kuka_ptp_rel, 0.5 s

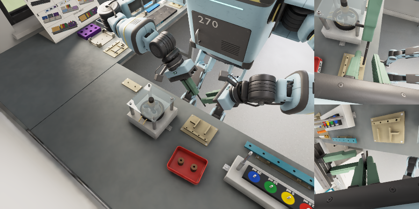R joints 96 27 -83 113 -96 52 82, 402 68 191, -1 68 -73, 2 -73 -68, 5. L joints 87 60 -74 124 103 -54 -37, 395 121 185, -1 -71 -71, -100 1 -1, 24. Torso joints 456. Base. Camera 872 272 781, -46 -38 -80, -60 80 -3

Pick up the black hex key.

R: PTP_REL {A1 11.06, A2 -8.60, A3 -1.28, A4 -14.55, A5 16.94, A6 27.21, A7 -35.95}
R: GRIP(0.0)
L: PTP_REL {A1 -0.45, A2 8.61, A3 4.58, A4 -1.10, A5 9.77, A6 -5.05, A7 -9.79}
